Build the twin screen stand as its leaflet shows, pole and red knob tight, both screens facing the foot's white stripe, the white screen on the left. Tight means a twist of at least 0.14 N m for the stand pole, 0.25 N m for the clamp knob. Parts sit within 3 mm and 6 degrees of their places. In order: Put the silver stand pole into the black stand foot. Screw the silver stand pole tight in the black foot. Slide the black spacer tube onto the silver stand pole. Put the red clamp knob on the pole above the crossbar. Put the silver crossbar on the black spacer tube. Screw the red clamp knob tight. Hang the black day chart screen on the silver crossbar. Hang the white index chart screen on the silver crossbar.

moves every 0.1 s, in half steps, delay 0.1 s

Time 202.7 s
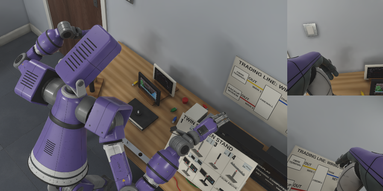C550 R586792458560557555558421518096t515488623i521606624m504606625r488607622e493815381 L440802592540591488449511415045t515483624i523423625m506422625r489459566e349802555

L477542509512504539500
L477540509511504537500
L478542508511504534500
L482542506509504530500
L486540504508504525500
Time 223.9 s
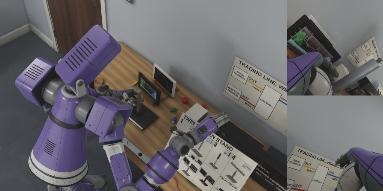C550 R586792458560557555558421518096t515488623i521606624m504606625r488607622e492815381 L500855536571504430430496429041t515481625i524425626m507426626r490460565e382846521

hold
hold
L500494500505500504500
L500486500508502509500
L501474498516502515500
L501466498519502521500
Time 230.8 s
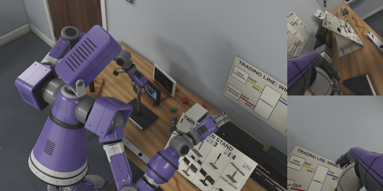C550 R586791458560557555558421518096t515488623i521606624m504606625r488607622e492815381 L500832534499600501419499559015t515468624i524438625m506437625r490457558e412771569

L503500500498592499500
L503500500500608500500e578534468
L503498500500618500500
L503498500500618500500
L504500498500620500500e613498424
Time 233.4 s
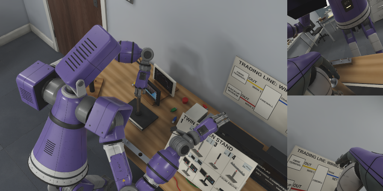C550 R586792458560557555558421518096t515488623i521606624m504606625r488607622e492815381 L501832535500600501499499600026t515473624i524433625m506432625r490460566e429779561

L498498499498382499500e400474550
L500498497497392497500
L500498497498406496500e445436520
L500498497500416497500
L500498500498422499500
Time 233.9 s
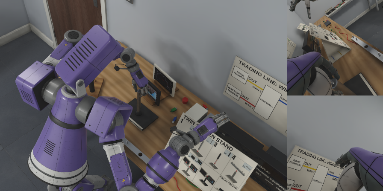C550 R586791458560557555558421518096t515488623i521606624m504606625r488607622e493815381 L500832534499600501419499559026t515473624i524433625m506432625r490460566e412766568

L498500499498428499500e497450495
L498500496498432499500e497494500
L498502496500424500500e501544506
L500500500500404500500e517568501
L503496503501390498500
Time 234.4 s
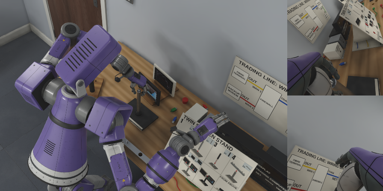C550 R586792458560557555558421518096t515488623i521606624m504606625r488607622e493815381 L500832534499600500400499496026t515473624i524433625m506432625r490460566e412768569

L504498501501384498500
L504500498501384498500t500495500i500505500m500505500e587514463
L503500500500384500500
L501500498502382501500i500505500m500505500e594516445
L500502497500380503500t500496499i500501500m500501500e596512436
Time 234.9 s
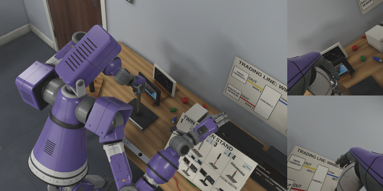C550 R586792458561557555558421518096t515488623i521606624m504606625r488607622e492815381 L501832534501600499450499413018t515470625i524437625m506437625r490460566e432774559

L500500497503422503500t501491497i499502499m500502498r500499498
L498500499503510503500t501489496i499503498m500504497r500500497
L499500502502582501500t501491497i499504498m500506497r500500497e446476538
L497498503500614500500t501493498r500500497
L499498502499620502500t500489497i500505499m500506498r500500497e407478554
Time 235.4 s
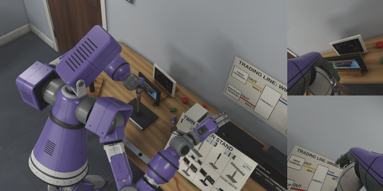C550 R586791458560557555558421518096t515488623i521606624m504606625r488607622e492815381 L501832534500600500456500410015t516468623i523438624m506437624r490460563e430771560

L499498502499618502500t499487496i500506499m500506498r500500497
L499498502500618500500t499485496m500507498r500500497e414486536
L499498502498608499500r500499497
L500500503498600499500t499486496
L500500503498592499500t499488496m500507497r500499498
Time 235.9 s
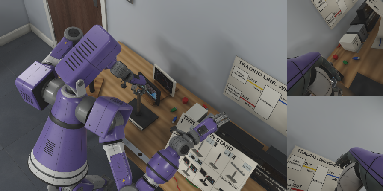C550 R586791458560557555558421518096t515488623i521606624m504606625r488607622e492815381 L500832534499600500401499487014t516467624i524439625m506437625r490459558e412768569

L500500503498584499500t499491497i499504499m500505498r500499499
L503500503498580499500t498492498i499503499m500504499r500499499
L503500503498580499500t498493498r500499499e515528497
L503500503498582499500t498493498m500504498
L503500503498584499500t498494498i499502499
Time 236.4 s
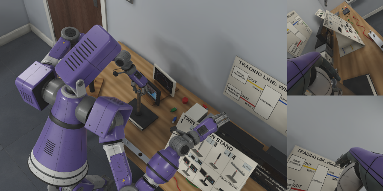C550 R586792458560557555558421518096t515488623i521606624m504606625r488607622e492815381 L500832534500600501418499557015t516468624i524438625m506437625r490457556e412772569

L504500501499596502500
L504500501499610502500e588530461
L506500499499618502500t498492498i499504499m500505498
L504500498500620500500t498489497i499505499m500506498
L504500498500620500500t498488496i499506498m500507497e611494420
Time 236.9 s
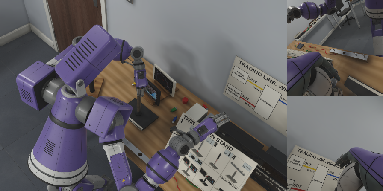C550 R586792458560557555558421518096t515488623i521606624m504606625r488607622e493815381 L500832535500600501494499600015t516467624i523438625m506437625r490457556e433780558

L504498498499610502500t498489496
L503498497499568502500t498490497m500507498
Lt498491497
hold
hold
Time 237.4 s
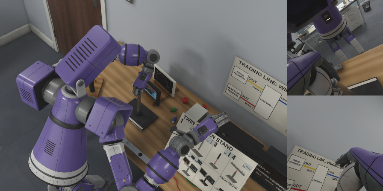C550 R586792458560557555558421518096t515488623i521606624m504606625r488607622e493815381 L500832535500600500553500585014t516467624i523438624m507437625r490457556e446778547

Lt497494498i500502499m499504498
Li500502500
Lt499497499i500501500m500502499
Lt501500500i499500500m501500500
Lt500501500i500499500m501499500
Lt500501500i500498500m500498500
Lt499502500i500498500m500498500
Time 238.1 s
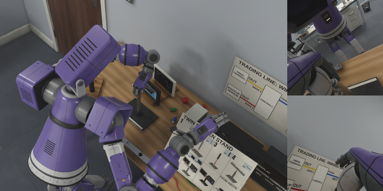C550 R586792458560557555558421518096t515488623i521606624m504606625r488607622e493815381 L501832534500600500553500585018t516470624i524437625m507436625r490457556e446778547

Lt499502500i500497500m500497500
Lt499502500i500498500
Lt500502500i500499500m500498500r500501502
Lt500502500r500501505
Li500499500r500503506
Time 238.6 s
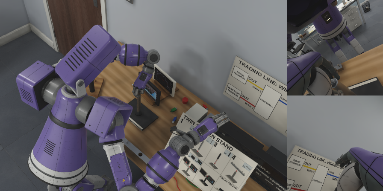C550 R586792458560557555558421518096t515488623i521606624m504606625r488607622e493815381 L501832534500600500553500585024t516473624i524434625m507433625r490458558e446778547

L500500500500472500500t499501500r500502506
L500500500500428500500r500501505e440504554
L497500503500394500500r500500504
L497500503500384500500t500501500i500499500e391500577
L499500502498380499500
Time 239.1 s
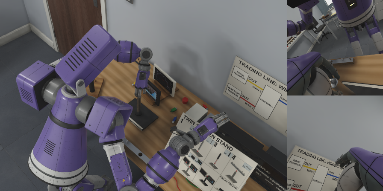C550 R586792458560557555558421518096t515488623i521606624m504606625r488607622e492815381 L500832535499600501494498600026t515473624i524433625m507433625r490460566e431779560

L500498500498380499500e395480553
L498496499497388497500
L498498499498402496500e440440523
L500500497500412497500
L501498498500420497500
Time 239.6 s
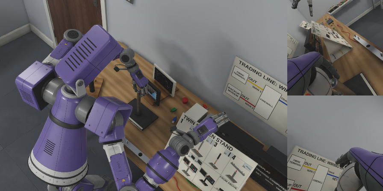C550 R586792458560557555558421518096t515488623i521606624m504606625r488607622e492815381 L500832535499600501416499555027t515474624i524432625m507433625r490460566e413768568

L500498497498428499500
L497500497497432500500e497472497
L498500496497424500500e500524503
L501502498500410500500e508574506
L503498503501396498500
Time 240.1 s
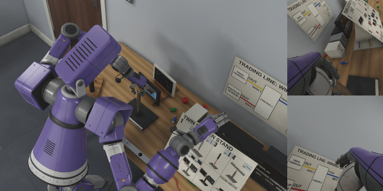C550 R586791458560557555558421518096t515488623i521606624m504606625r488607622e493815381 L500832534499600500400499491027t515474624i524432625m507433625r490460566e412766568

L503498503501386498500
L504496501501382498500t500497500i500502500m500503500
L503500497502384501500t500496500i500504500m500504500
L501500498502384501500t500496500m500504500e595520446
L500502497502382501500t500496500i500504500m500503500e593510439
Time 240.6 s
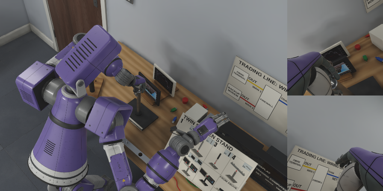C550 R586792458560557555558421518096t515488623i521606624m504606625r488607622e493815381 L501832534501600499455499411020t515471624i524435625m507436625r490460566e431774560

L498502499503410503500t500499500i500499500m500501500
L498500499503492503500t501493498i500502499m499503499r500499499e513482490
L498500499500570503500t501487496i499504498m499506497r500500497
L496500502499612502500t501486496i499506499m499507497
L496500502499618502500t500488496i499504499r500500497
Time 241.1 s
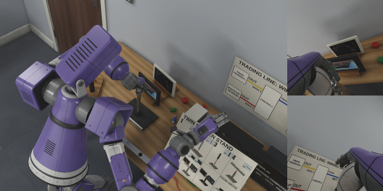C550 R586792458560557555558421518096t515488623i521606624m504606625r488607622e493815381 L501832534500600500450500414014t517467624i523438624m506437625r490460563e431771560

L499500502500618500500t499488496r500500497
L500500503500616500500t498488496r500500497e413488537
L497500503500612500500t497487496i500505499m501508498r500500497
L499500504498602499500r500499497
L500500503497592500500
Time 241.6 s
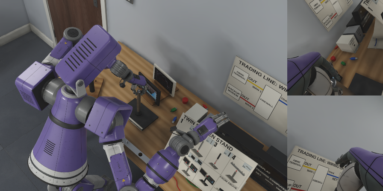C550 R586792458560557555558421518096t515488623i521606624m504606625r488607622e493815381 L500832534499600501400499494014t517467624i524439624m506437625r490459559e412769569

L502500504498584499500
L502500504498580499500t497488496i499503499m499507497r500499498
L502500504498580499500t497489496i499502499m499506497e513524497
L503500505500580500500t496490497
L505500504498584499500t496491497m500506498r500499499
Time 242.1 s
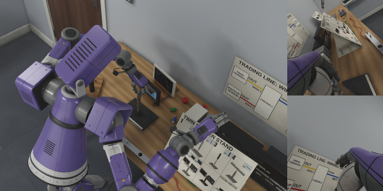C550 R586791458561557555558421518096t515488623i521606624m504606625r488607622e493815381 L500832534500600501421499562014t517467624i524439624m506437625r490458556e412772569

L505500504497594500500t496489497i499504499
L506500502499608502500t496488496m500507497e584530463
L506500502500616500500
L506500499500618500500t496489496
L506500499499618502500e614494420
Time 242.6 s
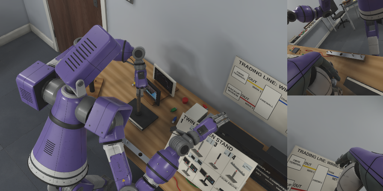C550 R586792458561557555558421518096t515488623i521606624m504606625r488607622e493815381 L500832535500600501501499600014t517467624i523438624m506437625r490457556e432780559

L507500498499616502500t495490497
L505498497499578502500
hold
hold
hold
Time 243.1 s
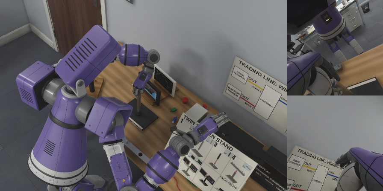C550 R586791458561557555558421518096t515488623i521606624m504606625r488607622e493815381 L500832535500600500554500584014t516467624i523439624m506437625r490457556e446779547

Lt497492497i500503499m500506498
L504500495498502499500t499497499i500501499m500502499
Lt500501500i500499500m500499500
Lt500501500i500499500m500499500
Lt499502500i500498500m500498500
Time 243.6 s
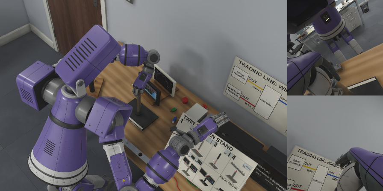C550 R586792458560557555558421518096t515488623i521606624m504606625r488607622e493815381 L500832535500600500554500584017t516469624i524437625m506435625r490457556e446779547

Lt499502500i500498500m500498500
Lt500502500i499498500
hold
L500500500500494500500t500502500i500499500r500501502
L500500500500458500500t499502500i500499500m500499500r500501505
L499500502500416500500t499502500i500498501r500501505e427504564
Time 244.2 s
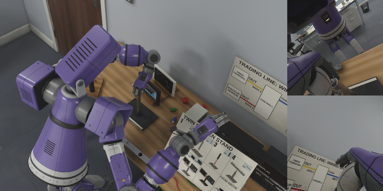C550 R586792458560557555558421518096t515488623i521606624m504606625r488607622e493815381 L501832534500600500551500586023t516472624i523434625m506433625r490458557e444779549

L497500503500390500500r500501506
L497498503500382500500t500502500r500501505e391498574
L497498500498382499500r500501504
L497498500498382499500r500501503e396478552
L498498499497394497500e420460535
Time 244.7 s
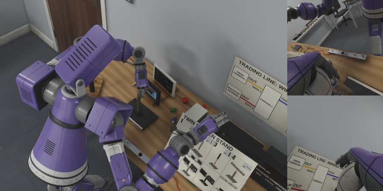C550 R586792458560557555558421518096t515488623i521606624m504606625r488607622e492815381 L501832535499600502458498591026t515474624i523432626m506432625r490460565e419778566

L500498500498406496500r500500501e444438521
L500498500500414497500
L500500497498422499500
L500498497498428499500
L498500496498432499500e498488499
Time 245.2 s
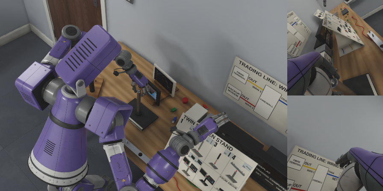C550 R586792458560557555558421518096t515488623i521606624m504606625r488607622e493815381 L500832534499600501406499535027t515474624i523432626m506432625r490460566e412761568

L498500496500420500500e498546506
L500502500500406500500e513578503
L503498503501392498500
L504498501501386498500
L503498500501382498500t500496501i501505500m500505500
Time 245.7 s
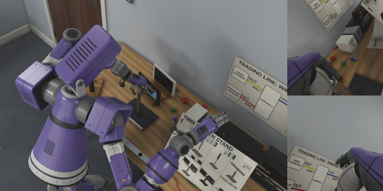C550 R586792458560557555558421518096t515488623i521606624m504606625r488607622e493815381 L500832534499600500409499458027t515474624i523432626m506432625r490460566e419773566

L501500498502384501500e593516452
L501500498502382501500t500496500i500505500m500505500e595514443
L501500498502382501500m500501499e592510438
L498502499502428501500t500492498i499504499m500504499r500500498
L498500499500518503500t501488497i499506498m500506498r500500497e492474506
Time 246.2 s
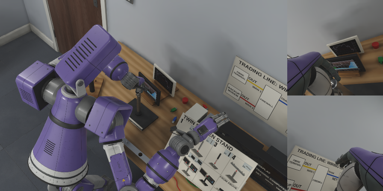C550 R586792458560557555558421518096t515488623i521606624m504606625r488607622e493815381 L501832534501600499488500401018t515470624i524438626m506437625r490460566e438776554

L497500500500588503500t501487497i499506498m500507498r500500497
L496500502502614501500t500490497r500500497
L497500500500620500500r500500497
L499500502499620502500t498492498i500503499m500505498r500500497
L497500503500616500500t498494498m500504498r500500497e415492534
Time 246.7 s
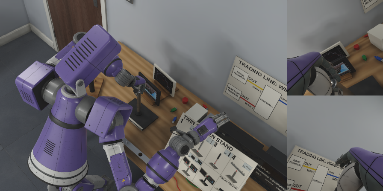C550 R586792458560557555558421518096t515488623i521606624m504606625r488607622e492815381 L501832534500600500421500439014t517468624i523440625m506438625r490460561e419771566

L497500503500606500500i500502500r500499497
L497502503498600499500t497495499m500503499
L500500503497590500500r500499499
L502500504498584499500r500499500
L503500505498578499500t498496499i499502499
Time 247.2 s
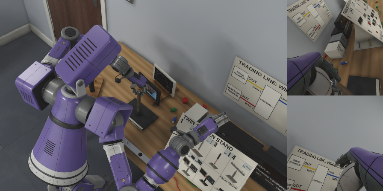C550 R586792458560557555558421518096t515488623i521606624m504606625r488607622e492815381 L500832534499600501403499522015t516469624i524440626m506437625r490459558e410769569

L503500505498582499500t498497499i499501499m500503499r500500501e517530495
L502500504498586499500t498498499m500502499r500500502
L502500501500594500500i500501500m500501500r500501503
L503500500499606502500i500503499r500501503e575538468
L503500500499614502500t500495499i499506499m500502500r500500501
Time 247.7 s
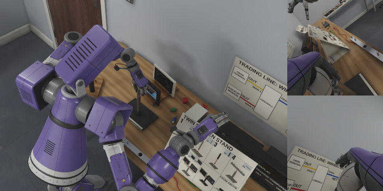C550 R586792458560557555558421518096t515488623i521606624m504606625r488607622e492815381 L500832535500600501445499583016t515469624i524437626m506438625r490459560e420779565

L501502498499618502500m500502499r500500499
L501502498500616500500r500499498e608496431
L501502498500618500500t500496499i500504499
L500500500502598501500t501497499i500503499
L500500500502554501500t501498499m500501500r500500501
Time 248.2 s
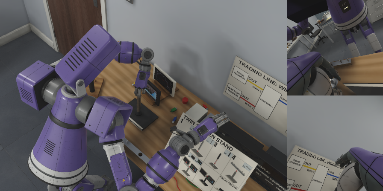C550 R586792458561557555558421518096t515488623i521606624m504606625r488607622e492815381 L501832534501600499543501590015t514469624i524438626m506439625r490458559e444779548

Li499502499m500499500
Lt500496499i499504499m499500500r500501502
Lm500501500r500501501
L502500501502500501500t501494499i499505499r500500499
Lt501495499i499504499m500502499
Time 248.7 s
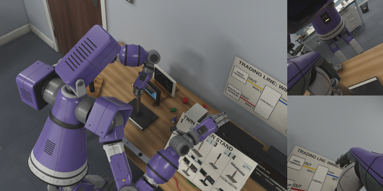C550 R586792458560557555558421518096t515488623i521606624m504606625r488607622e492815381 L501832534500600499555500583016t515469624i524438626m506438625r490459561e446779546

Lt500498500i500502500m500501500r500500499
Lt500501500i500500499m500499500r500500501
Lt500502500i500499500m500498500
Lt500503500i500498500m500498500
Lt500503500i500498500m500497500
Lt500503500i500497500m500497500
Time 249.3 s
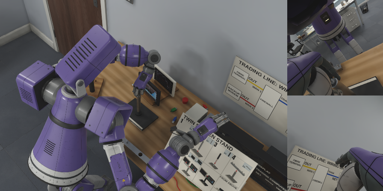C550 R586792458560557555558421518096t515488623i521606624m504606625r488607622e492815381 L501832535500600500555500583021t515472624i524435626m506436625r490459561e447779546

Lt500501500i500497500m500497500r500500501
Lt500501500r500501503
Li500499499r500501504
L500500500500496500500m500499500
L500500500500460500500r500500502e468500533
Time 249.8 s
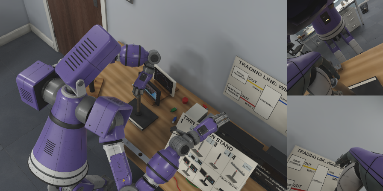C550 R586792458560557555558421518096t515488623i521606624m504606625r488607622e492815381 L501832535500600500554500584026t515473624i524432625m506433625r490460565e447779546

L500500500500418500500
L497500503500392500500
L496500502498386499500e393504575
L497498500498386499500
L498498499498388499500
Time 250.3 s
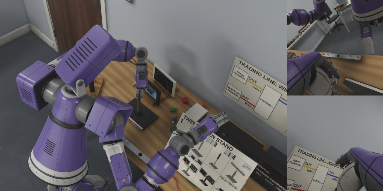C550 R586791458560557555558421518096t515488623i521606624m504606625r488607622e493815381 L501833535499600501472499596026t515473624i524432625m506432625r490459566e425779563

L500500497498394499500e416470537
L500498497500402497500e439444525
L500498500500410497500e457426514
L498500499497420497500
L498498499498428499500
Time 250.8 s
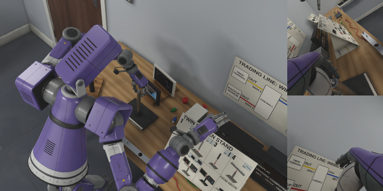C550 R586792458560557555558421518096t515488623i521606624m504606625r488607622e493815381 L500833535499600501410499543026t515473624i524432625m506432625r490459566e412766569

L498500496500430500500e498484499
L501500496500422500500e499538504
L501500498498412499500
L503498503500402497500
L503498500501392498500m500501500
